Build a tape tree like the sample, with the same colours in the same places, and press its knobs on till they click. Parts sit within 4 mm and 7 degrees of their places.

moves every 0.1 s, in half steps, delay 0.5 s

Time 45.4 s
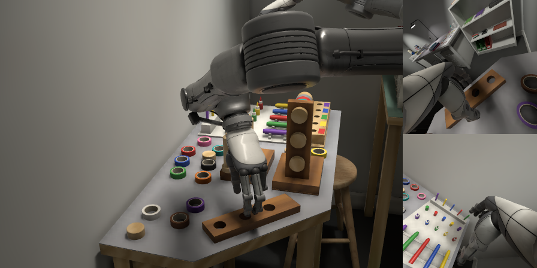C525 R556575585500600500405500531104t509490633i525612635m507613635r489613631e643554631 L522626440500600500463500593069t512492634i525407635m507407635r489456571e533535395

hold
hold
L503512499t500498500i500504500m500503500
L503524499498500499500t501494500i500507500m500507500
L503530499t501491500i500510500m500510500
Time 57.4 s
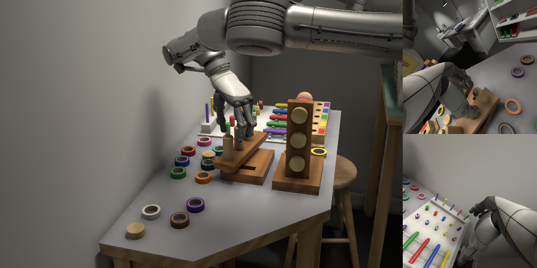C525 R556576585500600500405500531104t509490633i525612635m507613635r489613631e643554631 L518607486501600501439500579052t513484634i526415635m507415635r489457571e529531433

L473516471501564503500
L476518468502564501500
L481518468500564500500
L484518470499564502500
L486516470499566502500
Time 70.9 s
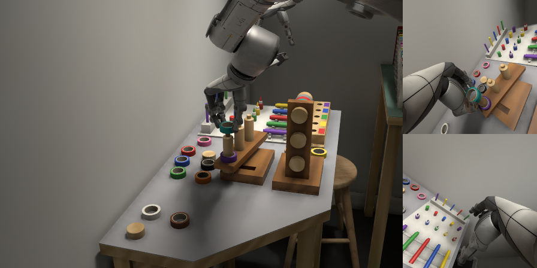C525 R556576585500600500405500531104t509490633i525612635m507613635r489613631e643554631 L516600484500600500567500426034t514475634i526425635m507425635r488453560e545501394

L501516498499500502500t500486497e493504512
L499534497500500504500t500486497e486518514
L499552497t500486497e477532514
L501560498t500486497
L502554496t500486497
L503542497t500486497
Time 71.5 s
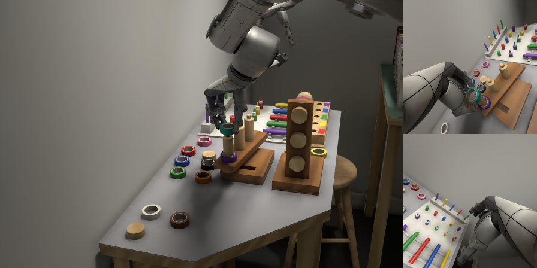C525 R556576585500600500405500531104t509490633i525612635m507613635r489613631e643554631 L516601484500600500567500426034t514475634i526425636m507425635r488453560e545501394

L503522499t500486497
Lt500486497
Lt500486497
Lt500486497
Lt500489498i499506499m500504499
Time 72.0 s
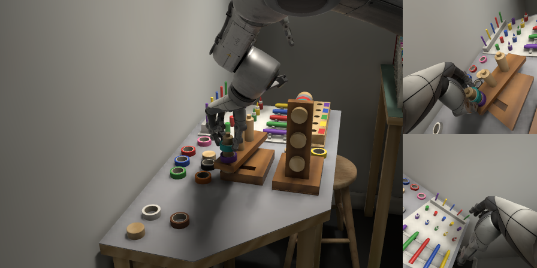C525 R556576585500600500405500531104t509490633i525612635m507613635r489613631e643554631 L515612483499600500567501426034t514475634i526425636m507425635r488453560e540508397

Lt500496500i500502500m500501500
L503494499t500501500i500499500m500499500
L503476499
L503458499t500501500i500499500m500499500
L503442499i500499500m500499500
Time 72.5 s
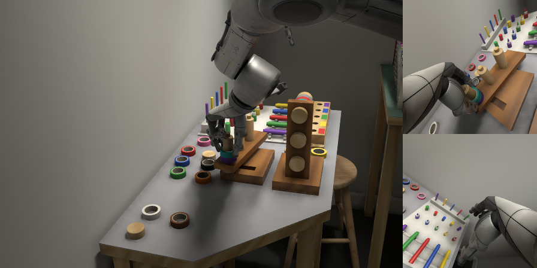C525 R556576585500600500405500531104t509490633i525612635m507613635r489613631e643554631 L516616483498600500567501426034t514475634i526425636m507425635r488453560e539511397

L500442496t500503500i500497500m500497500e522458494
L492466484500496500500t499505500i500493500m500493500r500501503e515478489
L482498466500490500500t499506500i500492500m500492500r501503507e507500483
L465526442501482498500r501503507e502520470
L452542422501474498500i500498499r500502507e501530461
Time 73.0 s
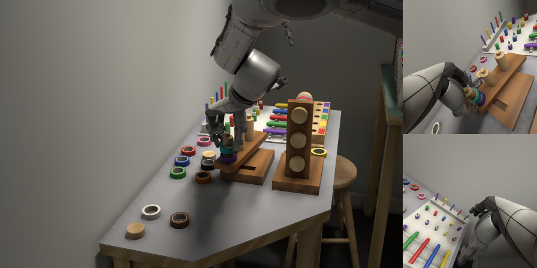C525 R556576585500600500405500531104t509490633i525612635m507613635r489613631e643554631 L515612483498600500567501426038t514477634i526423636m507424636r488453560e540508396

L445550408501470498500e502538460
L442550405500468500500r500500503
L440550406500468500500
L440550406498468499500
L441548406497470501500
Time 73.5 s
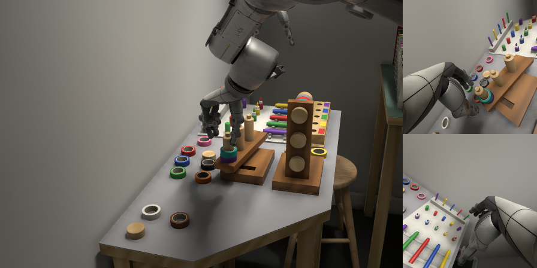C525 R556576585500600500405500531104t509490633i525612635m507613635r489613631e643554631 L513605479498600500570501429051t513483634i526415636m507416636r489455565e544504391

L447544413499472502500
L461532436499478502500e498522490
L476520460500486500500e496512500
L489508480499494502500e496504505
L497502492499496502500e497504501
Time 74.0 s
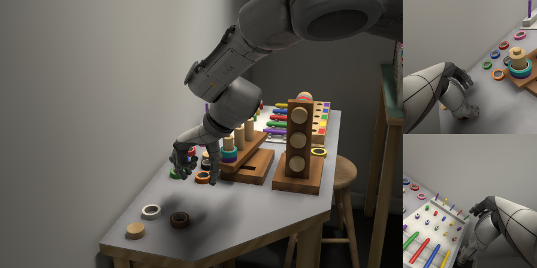C525 R556576585500600500405500531104t509490633i525612635m507613635r489613631e643554631 L496620454500600500588500453053t513484634i526415635m507415636r489456571e545513380

L501500498
L503500499500500500500
hold
hold
hold
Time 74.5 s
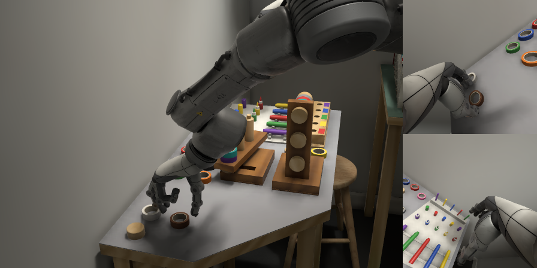C525 R556576585500600500405500531104t509490633i525612635m507613635r489613631e643554631 L487628439500600500595500468053t513484634i526415635m507415636r489456571e546518377

hold
L502496501
hold
L502498501
hold
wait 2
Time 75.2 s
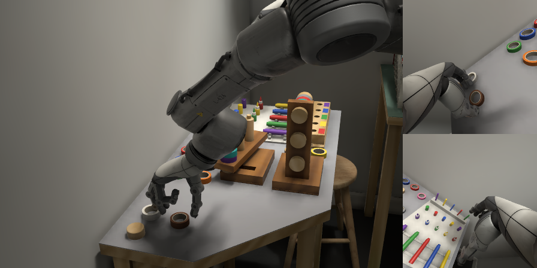C525 R556576585500600500405500531104t509490633i525612635m507613635r489613631e643554631 L487628439500600500595500469053t513484634i526415635m507415636r489456571e546519376

L503510499t501496500i499503501m500504500
L504522500t501493500i499507501m500508500
L504530502t502490500i500510500m500510500
L503528499t501495500i500506500m500506500
L503516499t501496500i500505500m500504500
L503504499t500497499i500503499m500502499
Lt501491498i499505499m500504499r500500498
Lt501485496i499507498m500506497r500500497
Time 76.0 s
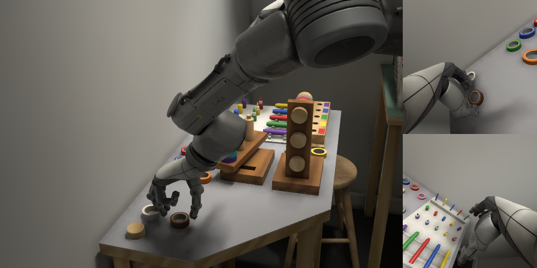C525 R556576585500600500405500531104t509490633i525612635m507613635r489613631e643554631 L487630439500600500595500469046t513481634i525418636m507419636r489456571e545520377

L503494499t501485497m500506498r500500497
L502486501t501485497i499509498m500507498r500500497
L506474507t501486497r500500497
L513462521t501485497r500500497
L529448545t501485497r500499497
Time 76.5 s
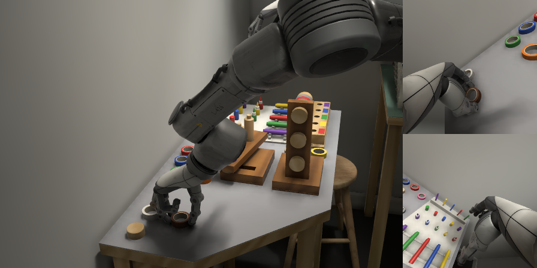C525 R556576585500600500405500531104t509490633i525612635m507613635r489613631e643554631 L487634439500600500595500469035t514476634i526424636m507425635r489456571e544523377

L541438569t501485497r500499497e495468528
L550432583t501485497r500499497e492460540
L552426589t501485497
L552422589t501485497r500499498
L552422589t501485497
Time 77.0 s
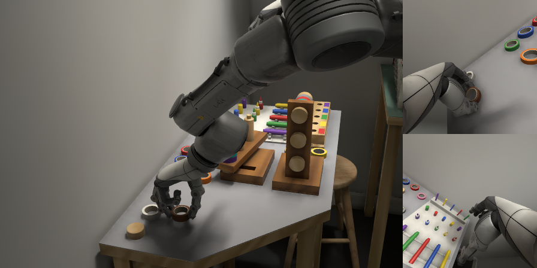C525 R556576585500600500405500531104t509490633i525612635m507613635r489613631e643554631 L488630440500600500595500469034t514475634i526424635m507425635r489456565e545520377

L554426589t501485497r500498499
L555434592t501485497e492458572
L560450596t501485497e488462586
L567466599t501485497e486472596
L573486602t501485497e482486605
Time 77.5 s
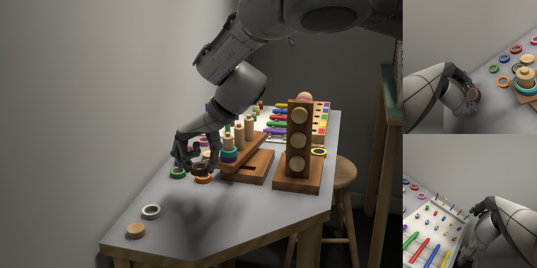C525 R556576585500600500405500531104t509490633i525612635m507613635r489613631e643554631 L499612461499600500595500469034t514475634i526424635m507425635r489455561e544510385

L573500600t501485497e484496612
L569508596t501485497e487502614
L562510584t501485497
L546510560t501485497
L527510533t501485497
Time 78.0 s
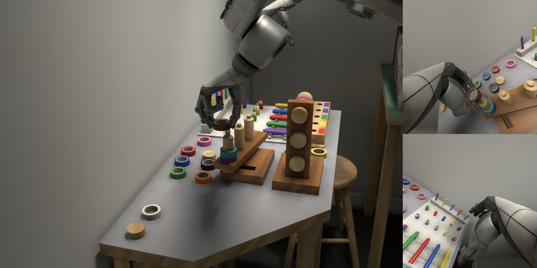C525 R556576585500600500405500531104t509490633i525612635m507613635r489613631e643554631 L512598483500600500595500469034t514475634i526424635m507425635r489453560e542500404

L512508512t501485497
L506506502t501485497
Lt500485497
Lt500485497
Lt500485497
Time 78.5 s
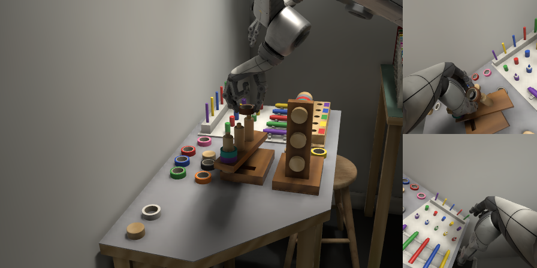C525 R556576585500600500405500531104t509490633i525612635m507613635r489613631e642554631 L530599509500600499595500469034t514475634i526424635m507425635r489453560e540499430

Lt500485497
Lt500485497
Lt500485497
L500498496t500485497
L500498494t500485497
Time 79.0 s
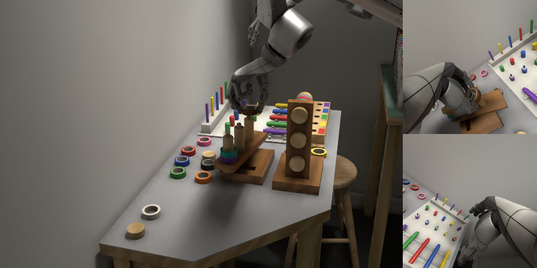C525 R556576585500600500405500531104t509490633i525612635m507613635r489613631e643554631 L532601511500600500595500469034t514475634i526424635m507425635r489453560e539500433

Lt500485497
Lt500485496
Lt500485496
Lt500485497
L501506498t500485497
L500520496t500485497
L500536496t500485497
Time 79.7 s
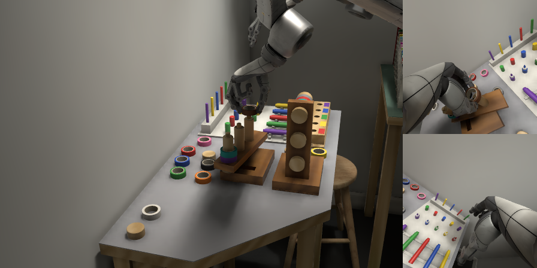C525 R556576585500600500405500531104t509490633i525612635m507613635r489613631e643554631 L531600511500600500595500469034t514475634i526424635m507425635r489453560e539500432

L500550496t500485497
L502558496t500485497
L502560496t500485497
L501552498t500485497e488538523
L503542499t500485497e490530518
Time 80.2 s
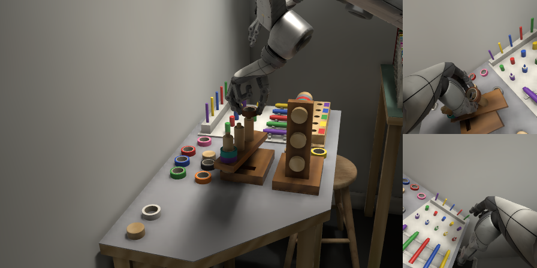C525 R556576585500600500405500531104t509490633i525612635m507613635r489613631e643554631 L531601511500600500595500469034t514475634i526424635m507425635r489453560e539502433

L503526497t500485497e494520510
Lt500485497
L501500498t500485497
L501498498t500485496
Lt500485496
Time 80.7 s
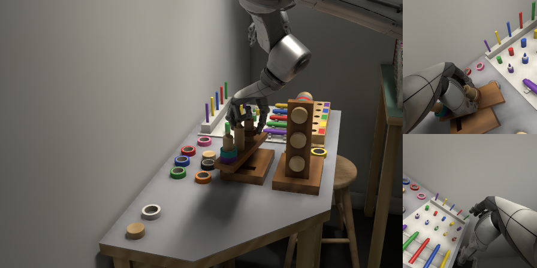C525 R556576585500600500405500531104t509490633i525612635m507613635r489613631e643554631 L531617510500600500595500469034t514475634i526424635m507425635r489453560e535511438

Lt500493499i500504499m500503499
L502496496t500500501i500501500m500501500
L502484496t500501500i500499500m500499500
L501462498
L501438498t500500499i500498500m500499500
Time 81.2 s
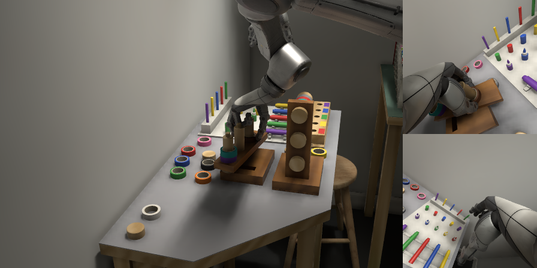C525 R556576585500600500405500531104t509490633i525612635m507613635r489613631e643554631 L531620510500600500595500469034t514475634i526424635m507425635r489453560e534514439

L503420497m500498500
L496428488500498500500t499504500i500495500m500495500
L484456472t499507500i500493500m500491500r500502505
L467484443501496498500t499506500
L450498412501494498500r500501506e502496412
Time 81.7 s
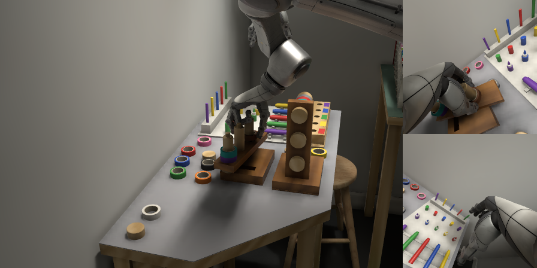C525 R556576585500600500405500531104t509490633i525612635m507613635r489613631e643554631 L531617510500600500595500469037t514477634i526423636m507424635r489453560e535511438

L439504390500492500500r500501506e505500398
L439508381500490500500e510506394
L435518386500486500500r500501503
L422532396499482502500r500501502
L409546410499480502500
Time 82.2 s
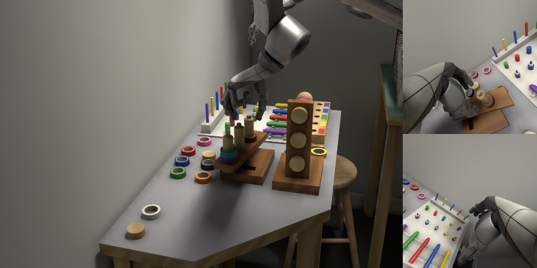C525 R556576585500600500405500531104t509490633i525612635m507613635r489613631e643554631 L528603505500600500595500470051t513483634i526416636m507416636r489455564e538502427

L401552420500478500500
L399552425500476500500e490538483
L399550425499476502500e488538493
L403548427499476502500
L406548429499476502500
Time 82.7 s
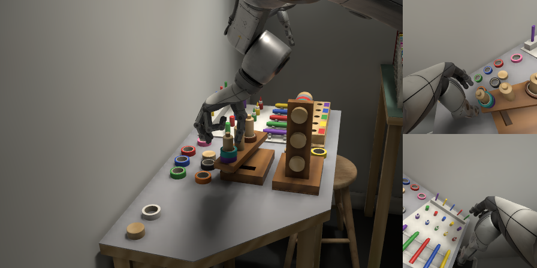C525 R556575585500600500405500531104t509490633i525612635m507613635r489613631e643554631 L510607477500600500598500481053t513484634i526415636m507414636r489456571e540505401

L419542438501480503500
L442530457501486503500
L467514475501492503500
L485504489499496502500
L494500498499498502500
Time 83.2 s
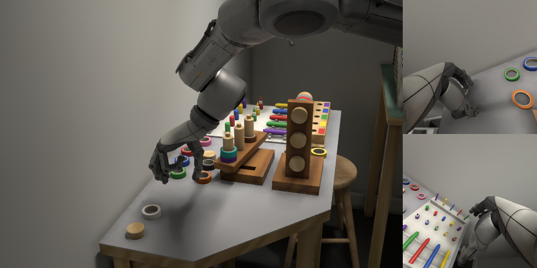C525 R556576585500600500405500531104t509490633i525612635m507613635r489613631e643554631 L484621457501600500600499501053t513484634i526415636m507414636r489457571e538515395

hold
hold
hold
L503498499
hold
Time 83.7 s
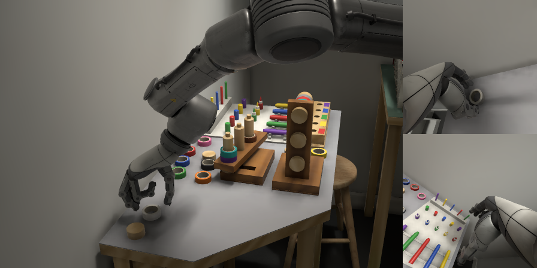C525 R556576585500600500405500531104t509490633i525612635m507613635r489613631e643554631 L471628447500600500599500512053t513484634i526415636m507414636r489457571e536523394

hold
L504498502
hold
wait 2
L501510498t501496500i500504500m500504500
L500522500t501493500i500507500m500507500
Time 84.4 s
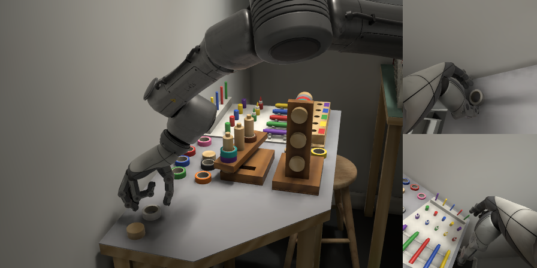C525 R556576585500600500405500531104t509490633i525612635m507613635r489613631e643554631 L470628447500600500599500513053t513484634i526415636m507414636r489457571e536523394

L500528500t502490501m500510500
L500524500t501496500i500506500m500505500
L503512499t501497500i500505500m500505500
L503504499t500497499i499502499m500502499
Lt501491498i499502499m500503498r500500498
L503498499t501489498i499503499m500504498r500500497
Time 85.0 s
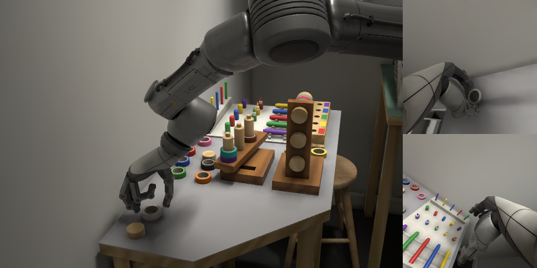C525 R556576585500600500405500531104t509490633i525612635m507613635r489613631e643554631 L470630447500600500599500513049t513482634i526417636m507417636r489457571e535524395

L503494499t501490498i500505499r500500497
L503488499t500491498r500500497
L508476508500502500500t500491498r500500497
L516466520t500491498r500500497
L535460545500502500500t500491499r500500497
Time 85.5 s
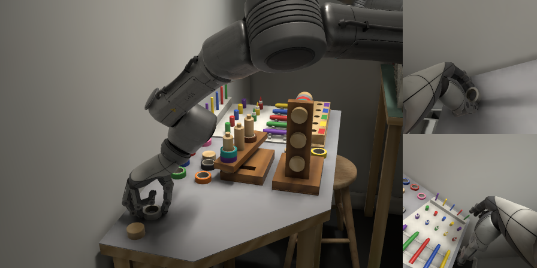C525 R556576585500600500405500531104t509490633i525612635m507613635r489613631e643554631 L470634447500600500599500513036t514476634i526423635m507424635r489457571e534526396

L556460569500504500500t500492499r500499497e497468538
L567454589500506500500t500491498i499505499m499505499r500499497
L572448593498506499500t500489498i499506499m499506499
L571444595498506499500t500487497r500499498
L569444594501506498500t500487497i499507499m500506498
